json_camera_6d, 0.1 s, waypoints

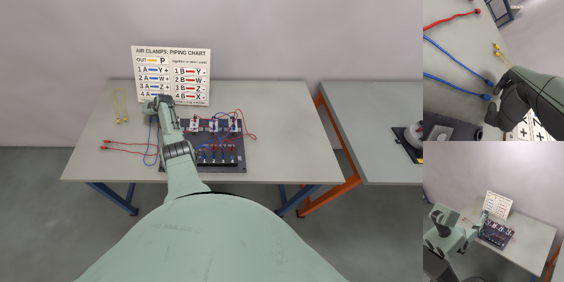R -300 -142 1062, 13 14 98, -97 -21 15, 11, tips 22 35 129, 24 78 131, 8 52 90, -13 49 80. Base. Head 0 56. Camera 811, 0 -56 -83
{"arm": {"position": [-0.300, -0.142, 1.062], "rotation": [-0.229, 0.968, -0.105, -0.965, -0.212, 0.152], "gripper": 0.011, "thumb": [0.022, 0.035, 0.129], "index": [0.024, 0.078, 0.131], "middle": [0.008, 0.052, 0.090], "ring": [-0.013, 0.049, 0.080]}, "base": [0.000, 0.000, 0.000], "head": [0.001, 0.977]}

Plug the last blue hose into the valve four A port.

{"arm": {"position": [-0.296, -0.127, 1.058], "rotation": [-0.231, 0.969, -0.092, -0.965, -0.216, 0.149], "gripper": 0.011, "thumb": [0.022, 0.033, 0.128], "index": [0.024, 0.078, 0.131], "middle": [0.008, 0.052, 0.089], "ring": [-0.013, 0.048, 0.080]}, "base": [0.000, 0.000, 0.000], "head": [-0.002, 0.977]}
